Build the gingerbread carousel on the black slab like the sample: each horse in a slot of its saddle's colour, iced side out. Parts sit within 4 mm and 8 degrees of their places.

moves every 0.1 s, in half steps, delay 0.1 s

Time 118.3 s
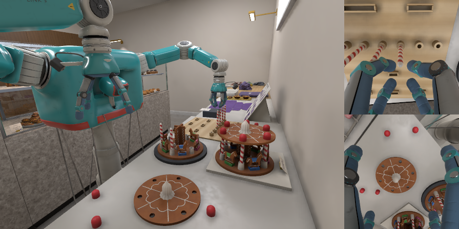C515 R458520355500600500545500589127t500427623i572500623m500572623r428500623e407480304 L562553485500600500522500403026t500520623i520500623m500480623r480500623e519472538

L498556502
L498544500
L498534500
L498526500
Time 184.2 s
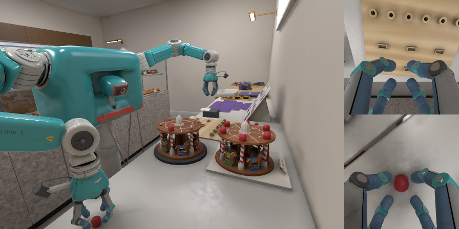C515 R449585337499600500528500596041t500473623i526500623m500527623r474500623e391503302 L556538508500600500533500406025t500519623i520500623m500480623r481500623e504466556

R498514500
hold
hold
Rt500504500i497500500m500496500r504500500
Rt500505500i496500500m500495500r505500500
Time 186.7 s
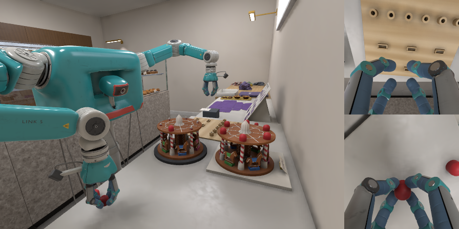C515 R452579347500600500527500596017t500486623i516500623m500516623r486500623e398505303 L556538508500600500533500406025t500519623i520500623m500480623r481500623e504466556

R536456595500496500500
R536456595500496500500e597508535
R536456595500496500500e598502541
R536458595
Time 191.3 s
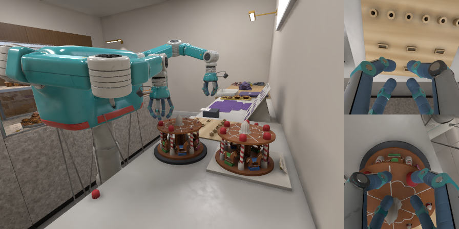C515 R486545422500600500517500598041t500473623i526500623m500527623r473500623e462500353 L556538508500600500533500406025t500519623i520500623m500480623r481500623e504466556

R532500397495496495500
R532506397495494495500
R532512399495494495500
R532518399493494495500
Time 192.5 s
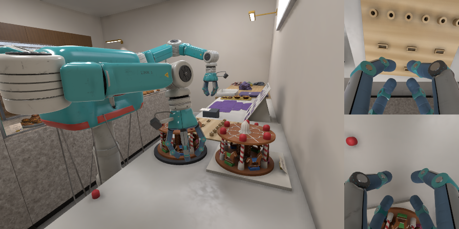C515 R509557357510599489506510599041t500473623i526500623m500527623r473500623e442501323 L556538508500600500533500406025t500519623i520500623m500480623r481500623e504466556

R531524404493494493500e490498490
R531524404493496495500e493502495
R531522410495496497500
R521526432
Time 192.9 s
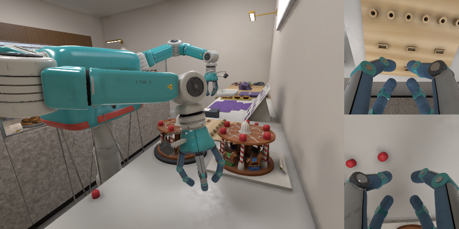C515 R516563336514598485504515599041t500473623i526500623m500527623r473500623e440501321 L556538508500600500533500406025t500519623i520500623m500480623r481500623e504466556

R514524456
R506514478498500498500
hold
R498496502500500498500
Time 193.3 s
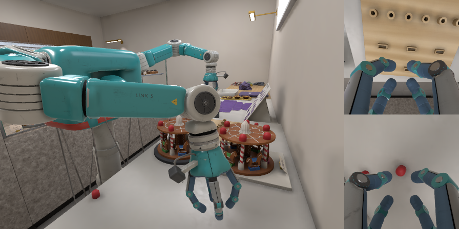C515 R520568325515598484502516599041t500473623i526500623m500527623r473500623e441504322 L556538508500600500533500406025t500519623i520500623m500480623r481500623e504466556

hold
R500500500
R504516501
R510534500
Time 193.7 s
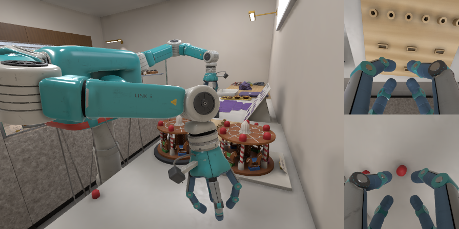C515 R520568325515597484503516599041t500473623i526500623m500527623r473500623e440504322 L556538508500600500533500406025t500519623i520500623m500480623r481500623e504466556

R516550499
R518558496
R516552497500502498500
R511540496
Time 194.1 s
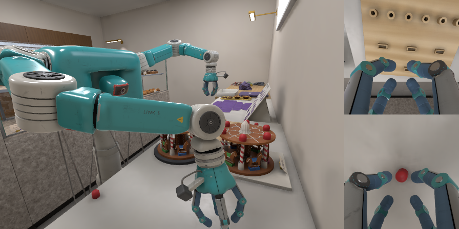C515 R523578325515598484503516599041t500473623i526500623m500527623r473500623e444510327 L556538508500600500533500406025t500519623i520500623m500480623r481500623e504466556

R505530497
R504524497
R502512498
hold
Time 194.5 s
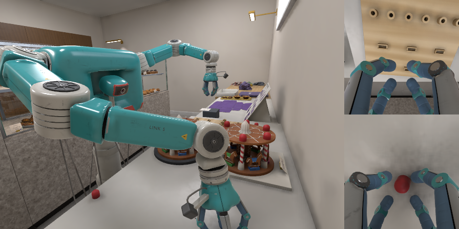C515 R525586324516597484504516599041t500473623i526500623m500527623r473500623e446514331 L556538508500600500533500406025t500519623i520500623m500480623r481500623e504466556

hold
hold
Rt500506500i494500500m500495500r505500500
hold
Rt500506500m500495500
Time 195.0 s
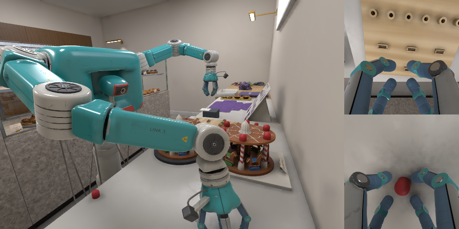C515 R525587324516597484504516599039t500474623i526500623m500526623r474500623e446514332 L556538508500600500533500406025t500519623i520500623m500480623r481500623e504466556

Rt500506500i494500500m500494500r505500500
Rt500506500i494500500m500494500r505500500
Rt500506500i494500500m500494500
Rt500506500i494500500m500494500r505500500
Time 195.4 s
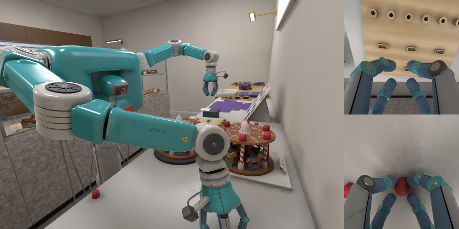C515 R525587324516597484504516599025t500482624i519500624m500520624r480500623e446514332 L556538508500600500533500406025t500519623i520500623m500480623r481500623e504466556

Rt500502499i494500499m500496499r505500500
Rt500500499i499500499m500499499r505500500
Rt500505498i495500498m500494498r503500499
Rt500509497i490500495m500489496r508500496
Rt500511496i485500493m500486494r511500494
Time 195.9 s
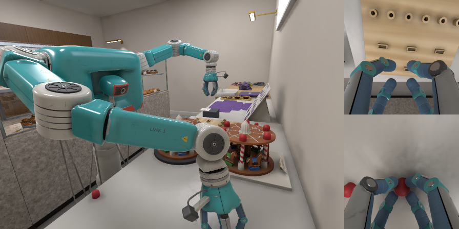C515 R525587324516597484504516599020t500485624i516500624m500517624r483500624e446514332 L556538508500600500533500406025t500519623i520500623m500480623r481500623e504466556

R496490503t500509496i488500494m500488494r509500495
R495474505
R491452508i489500495
R488434513
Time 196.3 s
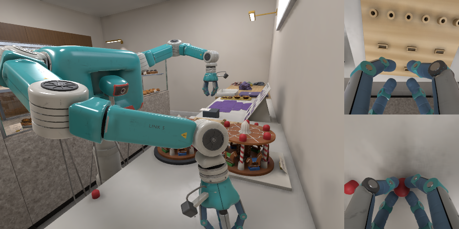C515 R525584325516597484504516599018t500485624i515500624m500516624r484500623e446513330 L556538508500600500533500406025t500519623i520500623m500480623r481500623e504466556

R486424521e488458472
R485420538e493452477
R488430560e498464488
R489450586502502502500e509480504
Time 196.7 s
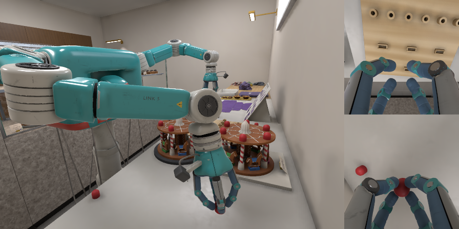C515 R522568331516597483504516599018t500485624i515500624m500516624r484500623e443505325 L556538508500600500533500406025t500519623i520500623m500480623r481500623e504466556

R490464602502506502500
R492468608500506500500
R491468606500506500500
R491468606500508500500
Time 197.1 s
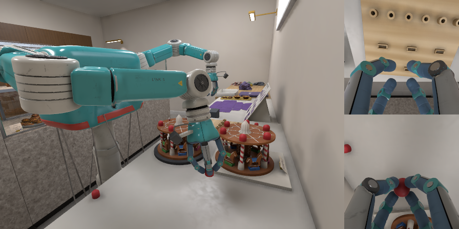C515 R520560355515597483507516598018t500485624i515500624m500516624r484500623e448501329 L556538508500600500533500406025t500519623i520500623m500480623r481500623e504466556

R493466606500508500500
R493466606502506500500
R491466606502506500500
R491468606500506500500
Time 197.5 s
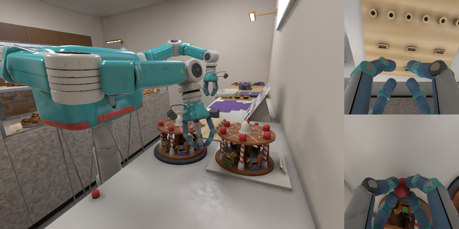C515 R518554374514597483512515598018t500485624i515500624m500516624r484500623e453500336 L556538508500600500533500406025t500519623i520500623m500480623r481500623e504466556

R492468608500506500500e538478564
R491466606500508500500e534478567
R493466604500508500500
R493468604502506500500
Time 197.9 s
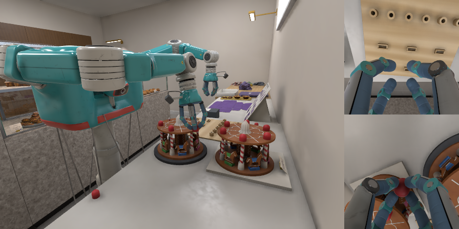C515 R516546400513597482518516597018t500485624i515500624m500516624r484500623e463495353 L556538508500600500533500406025t500519623i520500623m500480623r481500623e504466556

R492480591
R493492567
R495500538
R499500515
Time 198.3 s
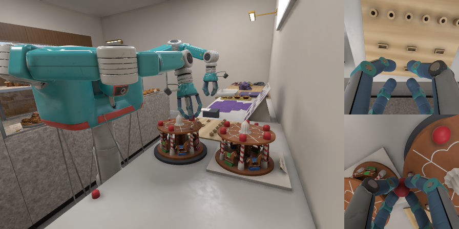C515 R515544414513598482519515597018t500485624i515500624m500516624r484500623e466494363 L556538508500600500533500406025t500519623i520500623m500480623r481500623e504466556

hold
hold
hold
R496514499498500500500
R494530499
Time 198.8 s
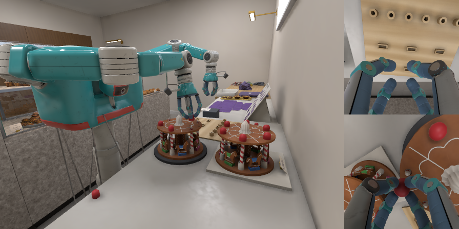C515 R515544415513598483519515597018t500485624i515500624m500516624r484500623e466494365 L556538508500600500533500406025t500519623i520500623m500480623r481500623e504466556

R494528499
R498518500
R498512500m501489495
R498510500
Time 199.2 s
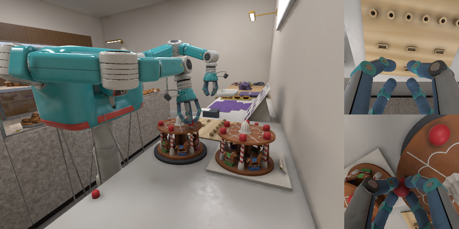C515 R515550414513597482519516597018t500485624i515500624m500516624r484500623e466498365 L556538508500600500533500406025t500519623i520500623m500480623r481500623e504466556

R498508500
R498508500
hold
hold
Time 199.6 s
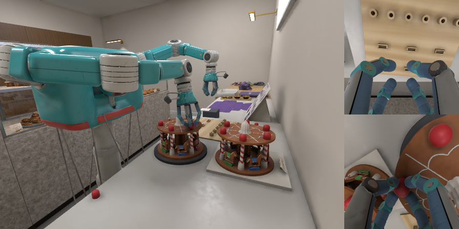C515 R515553414513597482519516597018t500485624i515500624m500516624r484500623e466499365 L556538508500600500533500406025t500519623i520500623m500480623r481500623e504466556

hold
R500500500t500504498i494500498m501494498r504500498
R500504500t500499500i499500500m500499500r501500500
Rt500498500i501500500m500501500r499500500
Rt500497500i503500500m500503500r497500500
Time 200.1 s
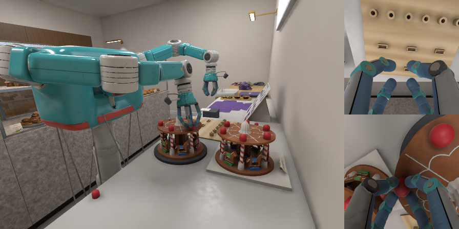C515 R515553414513597482519516597019t500485624i516500624m500517624r483500623e466500365 L556538508500600500533500406025t500519623i520500623m500480623r481500623e504466556

Rt500497499i504500499m500504499r496500499
Rt500492499i508500499m500508499r492500500
Rt500491499i509500499m500508499r491500500
R498494500r494500501
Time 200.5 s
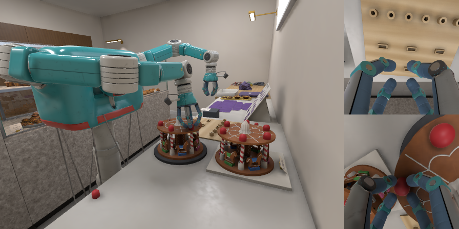C515 R515554414513597482519516597027t500480623i519500624m500521623r480500623e466500365 L556538508500600500533500406025t500519623i520500623m500480623r481500623e504466556

R498482500
R496466499r499500500
R486456493
R472458481
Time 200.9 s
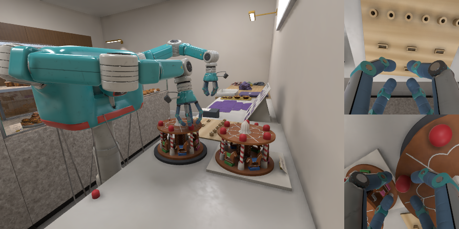C515 R514550414513597482519516597040t500473623i526500623m500527623r474500623e466498364 L556538508500600500533500406025t500519623i520500623m500480623r481500623e504466556

R448474464502500502500
R426492446505498505500
R415504436508496509500e462500404
R411510437511496512500e456486405
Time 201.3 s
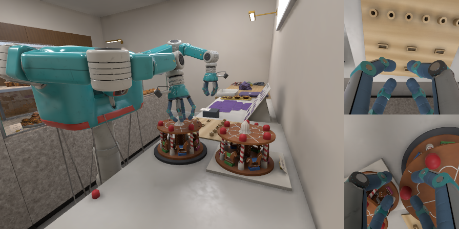C515 R505545407512598484518514597041t500473623i527500623m500527623r473500623e462497352 L556538508500600500533500406025t500519623i520500623m500480623r481500623e504466556

R412516438513494514500
R414520438513494514500
R416522438513494512500
R416524438513494512500
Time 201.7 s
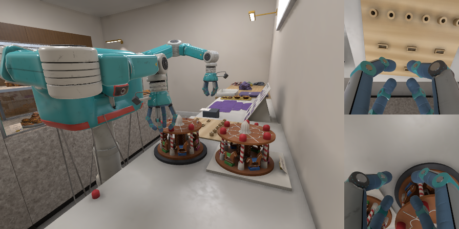C515 R486548393504600493513507599041t500473623i527500623m500527623r473500623e451498332 L556538508500600500533500406025t500519623i520500623m500480623r481500623e504466556

R416526440513494512500
R416526440513494514500
R418526439513494512500
R418526439513494512500
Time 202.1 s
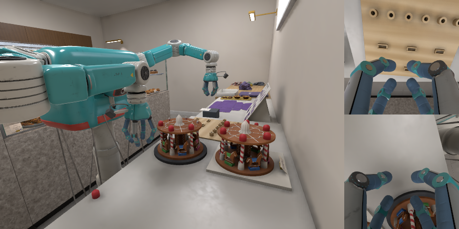C515 R468554380496600502509498600041t500473623i527500623m500527623r473500623e433502316 L556538508500600500533500406025t500519623i520500623m500480623r481500623e504466556

R416526440513494512500e390514451
R416528440515494511500
R418528439512494510500
R423528444509496506500
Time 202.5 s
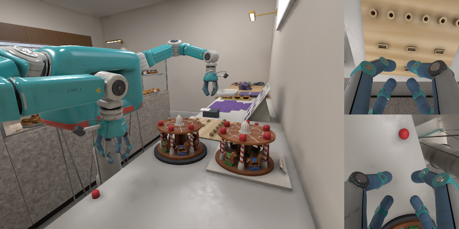C515 R451561367488599512505489599041t500473623i527500623m500527623r473500623e410505305 L556538508500600500533500406025t500519623i520500623m500480623r481500623e504466556

R443526459505498503500
R462524473
R483516487
hold
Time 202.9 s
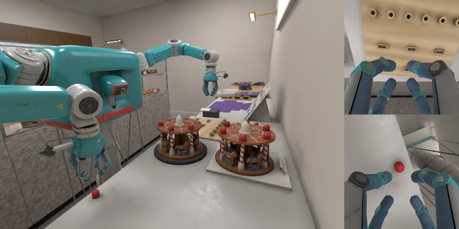C515 R438567358485598516503484599041t500473623i527500623m500527623r473500623e392502302 L556538508500600500533500406025t500519623i520500623m500480623r481500623e504466556

R500498500
hold
R498500500
R499516504
R500536510500500502500
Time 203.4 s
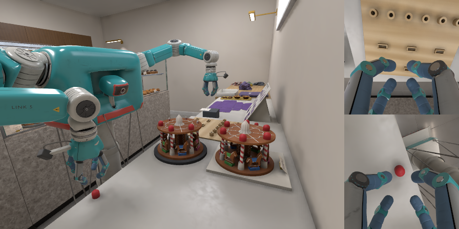C515 R438568357485598516503485599041t500473623i527500623m500527623r473500623e391502302 L556538508500600500533500406025t500519623i520500623m500480623r481500623e504466556

R501552516
R501560516
R499556515
R496544511
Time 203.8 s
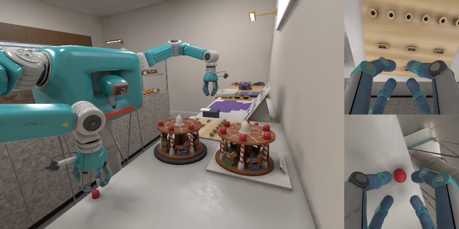C515 R438578360484597516503484599041t500473623i527500623m500527623r473500623e394510303 L556538508500600500533500406025t500519623i520500623m500480623r481500623e504466556

R495532507
R495524505
R496514503
hold
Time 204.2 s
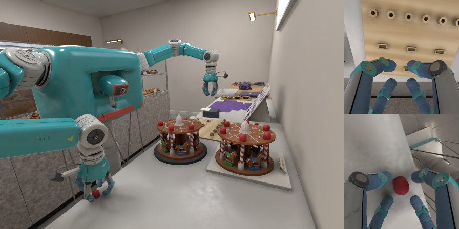C515 R437587362484597516504484599041t500473623i527500623m500527623r473500623e395515305 L556538508500600500533500406025t500519623i520500623m500480623r481500623e504466556

hold
Rt500504500i495500500m500496500r504500500
hold
Rm500496500
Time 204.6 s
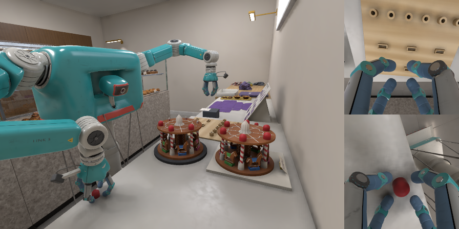C515 R437587362484597516503485599038t500475623i525500623m500526623r475500623e394516305 L556538508500600500533500406025t500519623i520500623m500480623r481500623e504466556

Rt500504500i495500500m500495500r504500500
R496498503i495500500
Rt500504500i495500500m500495500r504500500
Rt500504501i495500500m500495500r504500501
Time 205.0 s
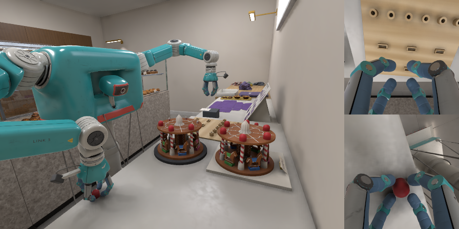C515 R437587362484597516504485599028t500480623i520500623m500521623r479500623e394516305 L556538508500600500533500406025t500519623i520500623m500480623r481500623e504466556

Ri495500500m500495500
R500498500t500504500i495500500m500495500r504500500
Rt500505500i494500500m500495500r505500500
Rt500502499i497500499m500498499r502500499
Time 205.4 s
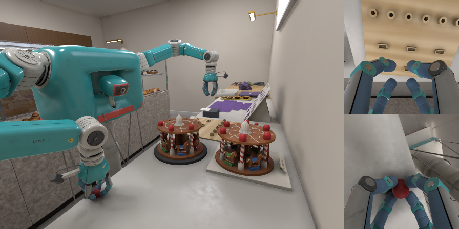C515 R437587362484597516504484599021t500483624i516500624m500517624r482500623e394516305 L556538508500600500533500406025t500519623i520500623m500480623r481500623e504466556

Rt500505498i492500496m500493497r507500497
Rt500508496i487500493m500488494r512500494
Rt500510495i485500492m500486493r514500493
R500488498t500509495i486500492
R503472495
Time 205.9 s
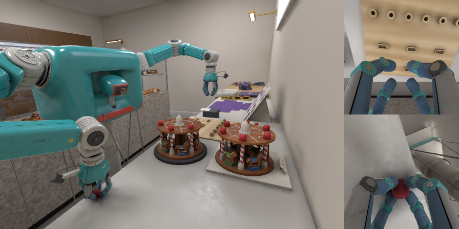C515 R437587362484597516504484599018t500484623i515500623m500515623r483500623e394516305 L556538508500600500533500406025t500519623i520500623m500480623r481500623e504466556

R509452492i487500493
R511434492
R516422499
R526420515
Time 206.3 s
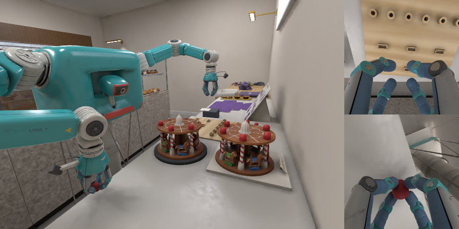C515 R439578360484597516503484599018t500484623i514500623m500515623r483500623e395510303 L556538508500600500533500406025t500519623i520500623m500480623r481500623e504466556

R535430542500508500500
R545448570498520498500
R551462588498530498500
R554466595498538498500
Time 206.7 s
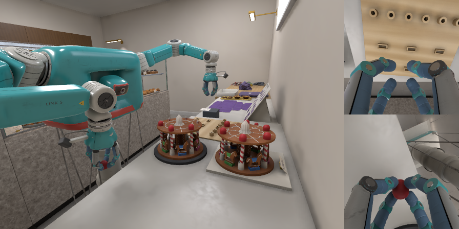C515 R446564368486598516510485598018t500484623i514500623m500515623r483500623e406507305 L556538508500600500533500406025t500519623i520500623m500480623r481500623e504466556

R554464595498544498500
R552464593498544498500
R552464593498544498500
R554466593500544498500
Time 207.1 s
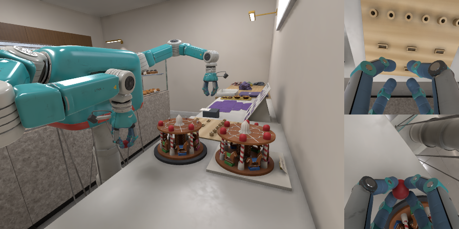C515 R458557388491598518538487591018t500484623i514500623m500515623r483500623e428511315 L556538508500600500533500406025t500519623i520500623m500480623r481500623e504466556

R554466593500544498500
R552466593502544498500
R552466593502544498500
R554468595502546498500
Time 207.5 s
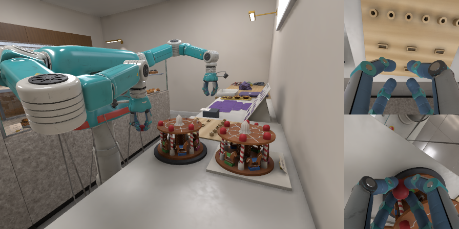C515 R469550408498598519565487575018t500484623i514500623m500515623r483500623e447510330 L556538508500600500533500406025t500519623i520500623m500480623r481500623e504466556

R554474595504544497500
R554480595504544497500
R554486595504540499500
R554490595504534499500
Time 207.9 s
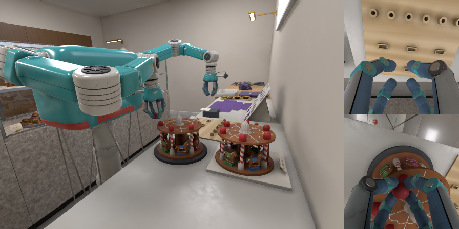C515 R481545429505598520586486550018t500484623i514500623m500515623r483500623e459507349 L556538508500600500533500406025t500519623i520500623m500480623r481500623e504466556

R546498583504524497500
R533506561504512497500
R519510535502504498500
hold
